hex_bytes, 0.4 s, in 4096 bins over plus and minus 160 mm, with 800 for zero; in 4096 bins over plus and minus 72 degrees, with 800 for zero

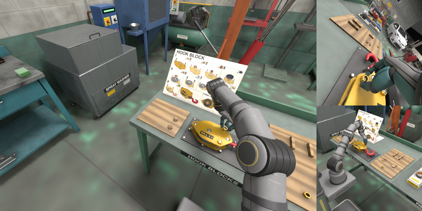R 320 520 384, -1 100 0, 67 0 -74, 9, tips 13 25 104, 14 55 106, 5 37 53. Base. Camera 589, 0 70 72, 100 0 0

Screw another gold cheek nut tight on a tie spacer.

8148007EC80380538DCB98007AD8027F58507F68007EC848800800800
